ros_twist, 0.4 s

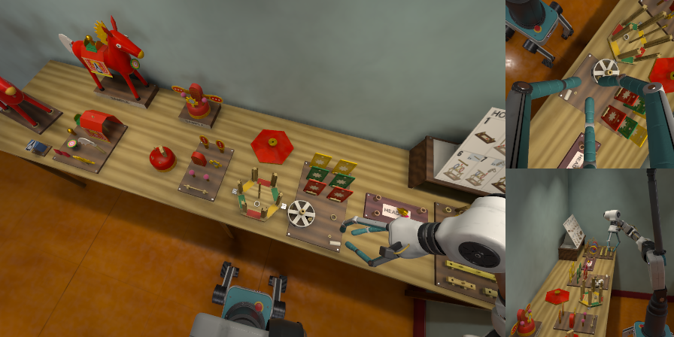R 388 -232 286, 6 40 -91, 99 6 9, 30, tips 0 -22 200, 19 11 200, -19 11 200. Base. Camera 244 4 936, 40 10 -91, 23 -97 -1

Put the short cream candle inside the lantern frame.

twist: {linear: {x: 0.017, y: -0.022, z: 0.003}, angular: {x: -0.08, y: -0.13, z: 0.03}}
gripper: {position: 0.030}
thumb: {thumb_x: 0.000, thumb_y: 0.000, thumb_z: 0.000}
index: {index_x: 0.000, index_y: 0.000, index_z: 0.000}
middle: {middle_x: 0.000, middle_y: 0.000, middle_z: 0.000}
cmd_vel: {linear: {x: 0.000, y: 0.000}, angular: {z: 0.000}}
